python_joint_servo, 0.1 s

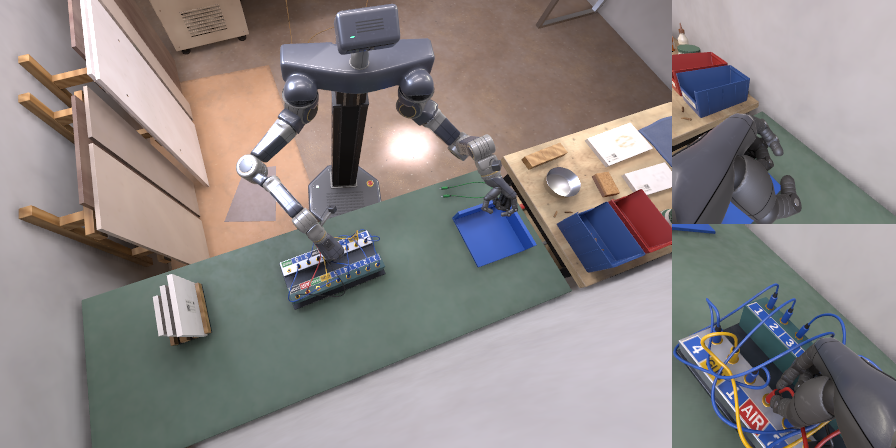R joints 40 73 -81 78 84 -58 -3, 572 -106 950, -12 14 -98, 78 63 0, 0, tips 15 36 125, 16 59 126, 6 44 74, -10 40 66, -21 39 60. L joints 61 62 -39 105 26 -92 90, 553 431 1173, 73 -22 -64, -29 -96 0, 14, tips 17 -26 107, 18 -68 108, 7 -44 74, -10 -40 66, -22 -39 60. Torso joints 589. Base. Camera 898 -150 2131, -35 4 -94, 7 100 1
right.servo_j([0.703, 1.277, -1.417, 1.364, 1.461, -1.021, -0.049])
right.gripper.move(0.000)
right.move_thumb(0.015, 0.036, 0.125)
right.move_index(0.016, 0.059, 0.126)
right.move_middle(0.006, 0.044, 0.074)
right.move_ring(-0.010, 0.040, 0.066)
right.move_little(-0.021, 0.039, 0.060)
left.servo_j([1.065, 1.085, -0.687, 1.838, 0.455, -1.604, 1.565])
left.gripper.move(0.014)
left.move_thumb(0.017, -0.026, 0.107)
left.move_index(0.018, -0.068, 0.108)
left.move_middle(0.007, -0.044, 0.074)
left.move_ring(-0.010, -0.040, 0.066)
left.move_little(-0.022, -0.039, 0.060)
torso.move(0.589)
base.move(0.000, 0.000, 0.000)

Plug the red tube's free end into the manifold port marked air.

right.servo_j([0.703, 1.276, -1.418, 1.363, 1.461, -1.021, -0.050])
right.move_thumb(0.016, 0.044, 0.123)
right.move_index(0.018, 0.050, 0.123)
right.move_middle(0.006, 0.044, 0.071)
right.move_ring(-0.010, 0.040, 0.063)
right.move_little(-0.021, 0.039, 0.058)
left.gripper.move(0.015)
left.move_thumb(0.018, -0.026, 0.106)
left.move_little(-0.021, -0.039, 0.059)
